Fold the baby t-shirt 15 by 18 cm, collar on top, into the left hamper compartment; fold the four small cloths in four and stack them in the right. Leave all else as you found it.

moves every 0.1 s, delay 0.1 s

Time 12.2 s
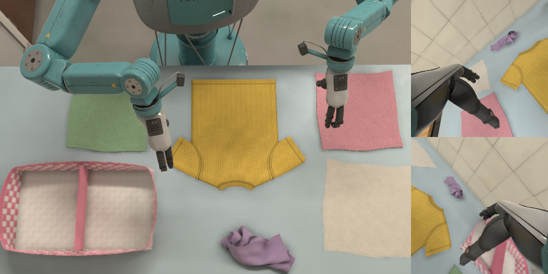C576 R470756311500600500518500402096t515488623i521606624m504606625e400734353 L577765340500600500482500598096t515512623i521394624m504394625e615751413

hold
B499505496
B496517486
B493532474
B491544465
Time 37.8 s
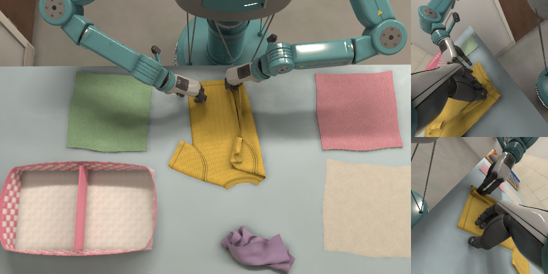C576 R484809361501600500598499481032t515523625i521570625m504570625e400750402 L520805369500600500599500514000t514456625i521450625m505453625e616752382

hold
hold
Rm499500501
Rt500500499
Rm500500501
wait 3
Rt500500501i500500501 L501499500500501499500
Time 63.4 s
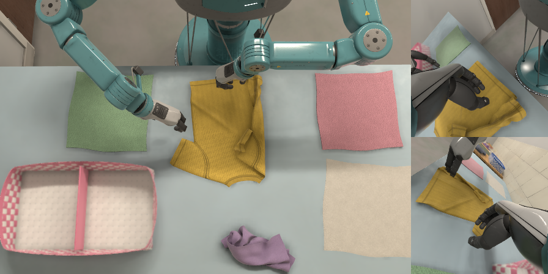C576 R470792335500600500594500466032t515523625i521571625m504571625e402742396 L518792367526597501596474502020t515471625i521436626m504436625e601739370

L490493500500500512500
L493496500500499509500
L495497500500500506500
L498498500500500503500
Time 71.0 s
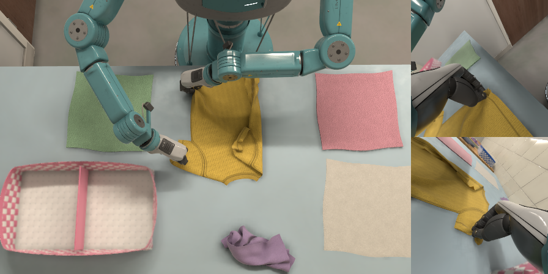C576 R475809313507600496590492457000t514541625i521549625m503549625e417752385 L488809368502600500600498503000t516457622i519444625m504448624e582755373

R501495500501499500500 L502499500500500501500
R502491500 L502497500500500502500
R504489500500499501500 L502494500499500503500
R504487500500499502500 L502492500499500504500
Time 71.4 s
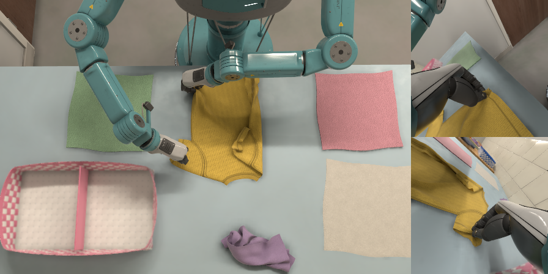C576 R476806313507600497591492458000t514541625i521549625m503549625e417751385 L489808368500600500600500503000t516457623i519444625m504448624e584755373

R506485500501499502500 L504492500500500504500
R509484500501499501500 L506492500500501504500
R512483500501498501500 L507491500500501505500
R515482500501498502500 L509490500500500505500
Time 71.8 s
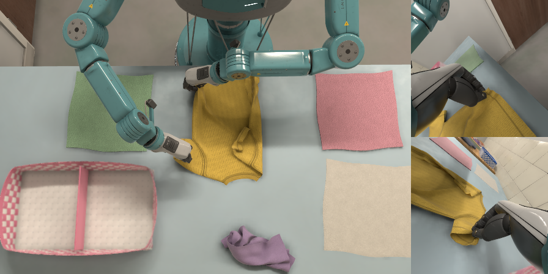C576 R480799313505600498592495460000t514541625i521549625m503549625e418747382 L490804368492600499600508502000t516457623i519444625m504448624e590755373

R518483500501499502500 L511491500500500505500
R519485500501499502500 L511492500500500505500
R521486500501498502500t505533484 L512493500500500505500
R523488500501498502500 L513493500500501505500
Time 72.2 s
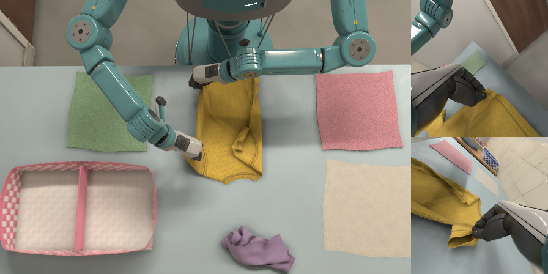C576 R488792313501600500593499462000t514542625i521549625m503549625e423744378 L495800368485599499599515502000t516457622i519444625m504448624e597755375

R524489500501499502500 L514495500500501505500
R525491501501499502500i497478489e516491489 L514496500500500504500
R526493501500499502500 L515497500501500504500
R527495500500499502500 L515497499500501505500
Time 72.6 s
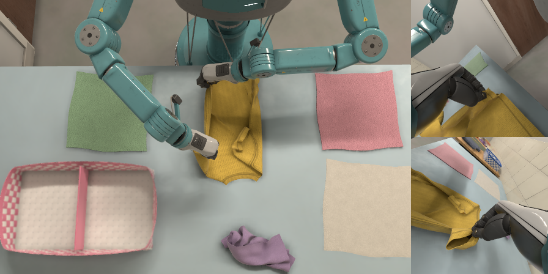C576 R497788314499600501593502464000t514542625i521549625m503549625e428741375 L500798368479598499598521502000t516457622i519444625m504448624e604755377

R527497500501498502500 L515499500500501505500
R527499501501498502500 L516500500500500505500
R526501501501499502500 L516501500500500505500
R526502500500499502500 L515502500500501505500
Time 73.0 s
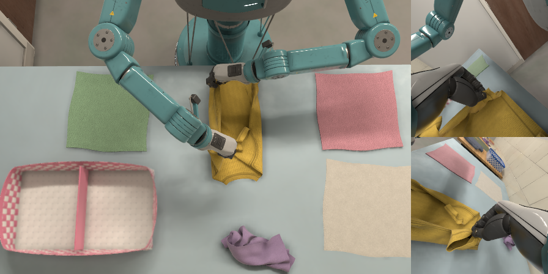C576 R510787314495600502594505466000t514542625i522549625m503549625e440740370 L507798368471596499596529501000t516457622i519444625m504448624e614756382

R525504500500499502500 L514503500501501505500
R524507500501498502500 L513504501501500505500
R521509500501498502500 L512505500500500505500
R520511501500499502500 L512506500500500505500e512500510
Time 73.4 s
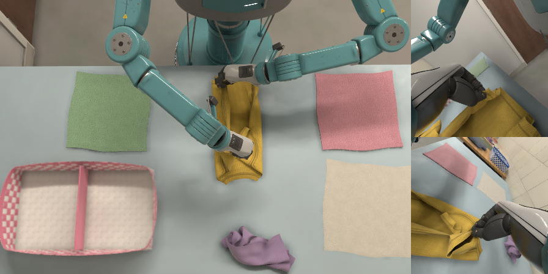C576 R519789314492600503594508468000t514542625i522549625m503549625e448740369 L512799368465594500594535501000t516457622i519444625m504448624e619756386

R518513501500499502500 L511508500500501505500
R517514500500499502500 L509508500500501505500i501521491
R514515500500498502500 L508509500500500504500
R510515500500498502500 L506509500500500504500m500507497
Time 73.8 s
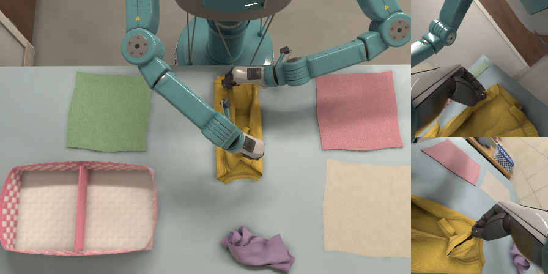C576 R526795314489599504595511470000t514542625i522549625m503549625e457741368 L516802368458591500591542500000t515457623i518444625m504448624e624757391

R507514500501499502500 L505509500500500504500
R505512500501499502500 L504508499500500504500
R504511500 L502506499500500503500t504475487i502522490
R502510500 L501505500500500502500
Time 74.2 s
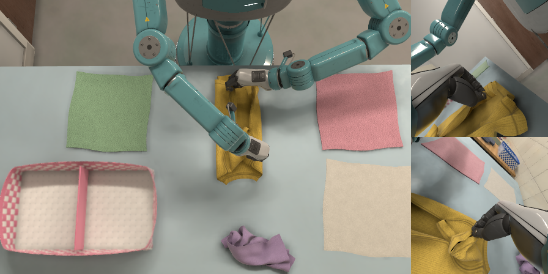C576 R529801314486599505595514472000t514542625i522549625m503549625e464742369 L518805368453588500588547500000t515457623i517444625m504449624e625761395

R501508500500500501500 L500504500500500502500
R501505500 L500504501m501506497
R501503500
Lt502475488
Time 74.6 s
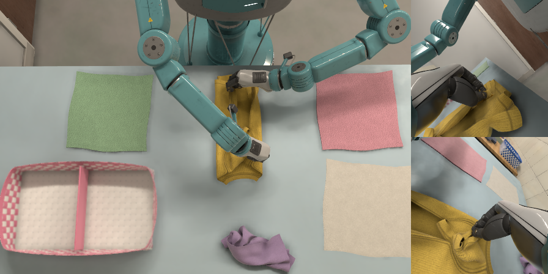C576 R530804314485599505595515472000t514542625i522549625m503549625e467744369 L518807368451587500587549500000t517457622i521445625m504450623e625764397

hold
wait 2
Ri497479489
R500500500500499500500t503521490i498490496m501497497 L500500500500500499500t501484492i499515493m500501498
Rt502500498i500505500m501510500 L499500500500500498500t499501499i500501498m500492501
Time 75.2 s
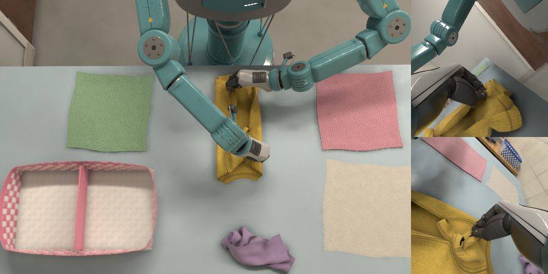C576 R529804314485599505595515473000t514542625i521550626m503550625e467744369 L518807368451587500587549500000t517457623i521444626m505449624e625763397

R501499500t501486500i501517500m501514500 L499499500500500497500t498514502i500492500m500486502
Rt501482500i500518499m501514500 L499499500500500497500t498516502i499490500m500486502
R501499500499500499500t501482501i500516499m500512501 L499499499500500496500t498516502
Rt500492500i499506500m500507501 L498499500500500496500t500506500i500496500m500497500
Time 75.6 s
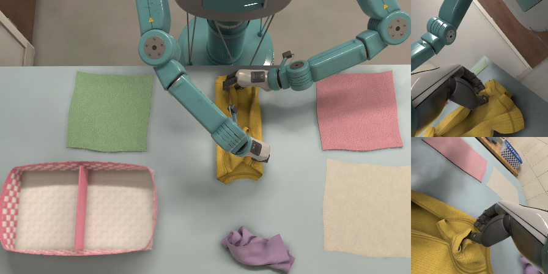C576 R530803314486599504595515473025t515527624i521568625m504566625e467744369 L518807368456590500590544500021t515471624i521435625m504435625e625761394

R501499500t500498500m500503500 L499498500500500496500t500501500e499490491
R502496500500500499500t500501500 L500496500500500496500m500501500
R502492500i500499500 L502492500500500497500i500501500
R501487501499501498500e491493497 L503488500500499497500
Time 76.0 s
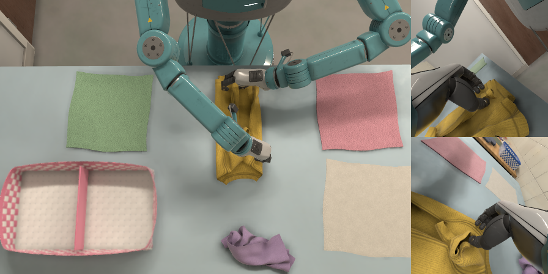C576 R530802314487599504595513473029t515525624i521569625m504568625e466744369 L518805368461592500592539500023t515472624i521434625m504435625e624757391

R502484501499502497500 L504486500500498497500
R502483502499502497500 L505485501500498497500
R500484502499502498500 L506486500500498497500
R496486504499503498500 L509487499500496496500
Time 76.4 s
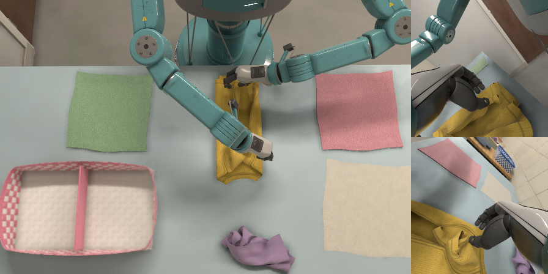C576 R531796314491600502595510470028t515525624i521569625m504568625e462741368 L520799368464593499593536502022t515472624i521435625m504435625e626753390

R491488507500505498500 L511488500501494496500
R484489512500506498500 L514488499501492495500
R478489517499507498500 L518488498501490494500
R472489522499509498500 L521487498502487494500
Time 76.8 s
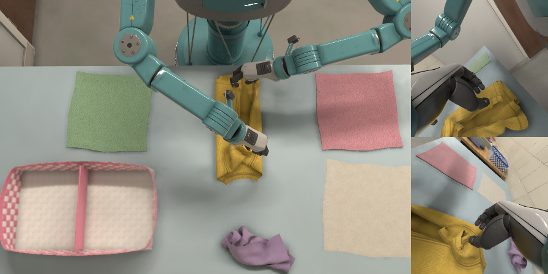C576 R525790319494600501592506462028t515525624i521569625m504568625e448740369 L527794368472596496595528514022t515472624i521435625m504435625e631748392

R468489525500510498500e451495510 L522487498502485494500
R465490527500510498500e451494514 L523488497502485494500
R464491527500509498500 L524489497503485494500
R465491526500509498500 L524490497503485494500
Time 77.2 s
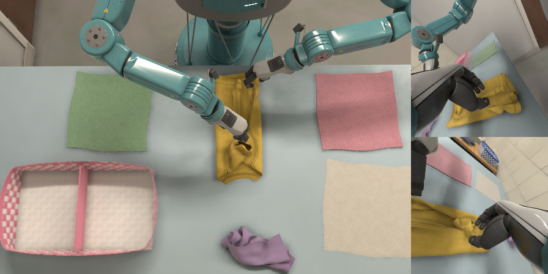C576 R511785330497600500586502448028t515525624i521569625m504568625e427738375 L537788366482598494592519535022t515472624i521435625m504435625e637744398

R467492525500509499500 L522491497502486494500
R471494522500508499500 L519492497502487495500
R475495519500507499500 L516494498502489496500
R482496513500505500500 L512496499501492497500
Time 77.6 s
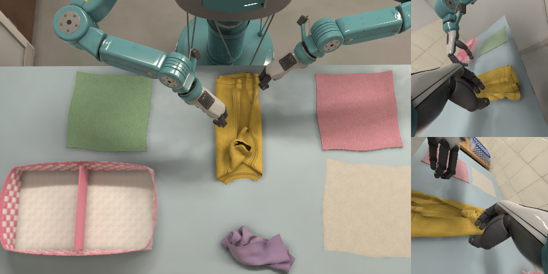C576 R499783339500600500579500439028t515525624i521569625m504568625e415738382 L545785365489599495585512552022t515472624i521435625m504435625e640741400

R488498508500503500500 L508498499500495498500
R494499504 L504499499500498499500
hold
hold
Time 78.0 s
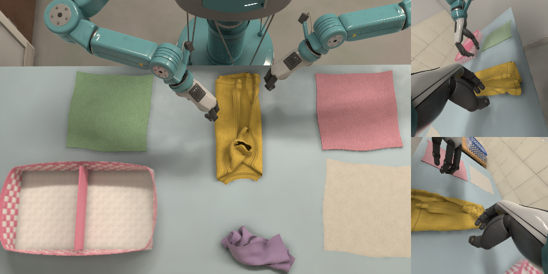C576 R495782343500600499577500436028t515525624i521569625m504568625e409737386 L548784365492600494582510557022t515472624i521435625m504435625e642740402

hold
hold
L498500497500499500500t500502500i500498500m500498500
L496501493501498499500
L494501488501497499500i500498500
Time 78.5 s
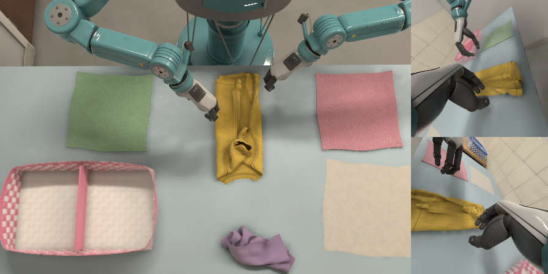C576 R495782342500600499577500436028t515525624i521569625m504568625e409737386 L548785364492600495581509558024t515473624i521434625m504434625e641740402

L491502483501495499500
L489502478501493499500
L487503474501491499500e481503478
L485503471501490499500
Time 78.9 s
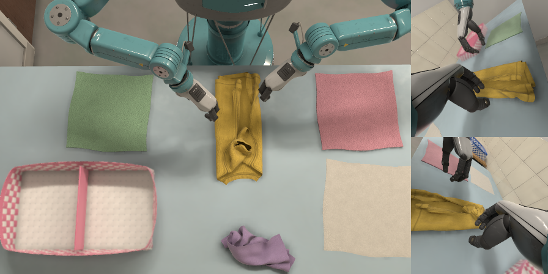C576 R495782342500600499577500436028t515525624i521569625m504568625e409737386 L543786355495600496575507566026t515474624i521433625m504433625e634743393

L484504469501490498500
L484505467501490498500
L483505467501490499500
L483505467501489499500
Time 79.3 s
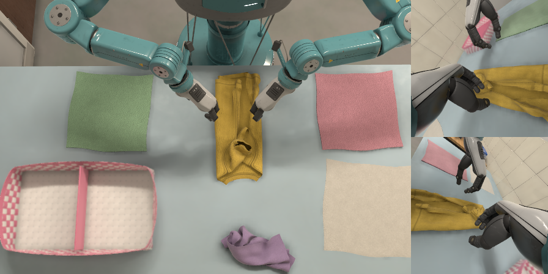C576 R495782342500600499577500436028t515525624i521569625m504568625e409737386 L536788341497600498565503576026t515474624i521433625m504433625e622745383

L484505469501489498500
L485505471501490499500
L486506474501491499500
L489507479500493499500
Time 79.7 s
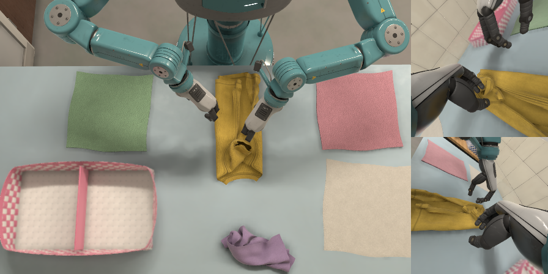C576 R495782342500600499577500436028t515525624i521569625m504568625e409737386 L529790328500600501552500585026t515474624i521433625m504433625e610746376

L491507483499494499500
L492509487500494500500
L493510489500495500500
L495511492499496500500e492502498
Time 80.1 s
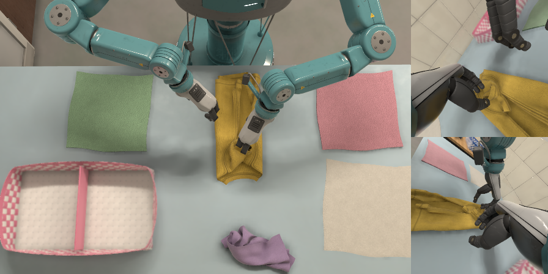C576 R495782342500600499577500436028t515525624i521569625m504568625e409737386 L526794322501600501545499589026t515474624i521433625m504433625e603748374

L497512494
L498511497
L499512499
L499511499
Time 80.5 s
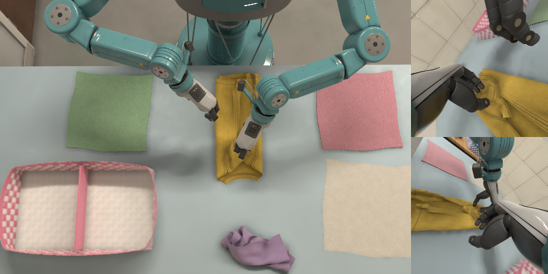C576 R495782342500600499577500436028t515525624i521569625m504568625e409737386 L525799321500600500543500590026t515474624i521433625m504433625e602750374

L500511500500499500500
L500510500
L500508500
L500506500
